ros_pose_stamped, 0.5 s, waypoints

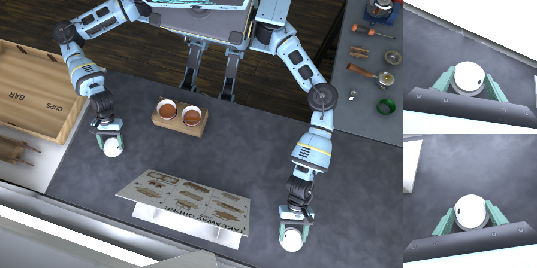R 629 -243 23, 56 14 -81, 24 -97 -1, 70. L 761 535 25, 74 19 -64, 25 -97 0, 68. Base. Camera 877 267 1198, -32 -14 -94, -30 95 -4
right_pose: {position: {x: 0.6287, y: -0.2429, z: 0.0231}, orientation: {x: -0.946, y: -0.113, z: -0.302, w: 0.039}}
right_gripper: {position: 0.0696}
left_pose: {position: {x: 0.7609, y: 0.5346, z: 0.0251}, orientation: {x: -0.898, y: -0.113, z: -0.421, w: 0.055}}
left_gripper: {position: 0.0685}
base: {forward: 0.0000, left: 0.0000, turn_left: 0.000}

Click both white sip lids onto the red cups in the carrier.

right_pose: {position: {x: 0.6272, y: -0.2382, z: 0.0431}, orientation: {x: -0.947, y: -0.112, z: -0.297, w: 0.042}}
right_gripper: {position: 0.0676}
left_pose: {position: {x: 0.7383, y: 0.5066, z: 0.0551}, orientation: {x: -0.903, y: -0.073, z: -0.421, w: 0.036}}
left_gripper: {position: 0.0664}
base: {forward: -0.0002, left: 0.0001, turn_left: 0.000}
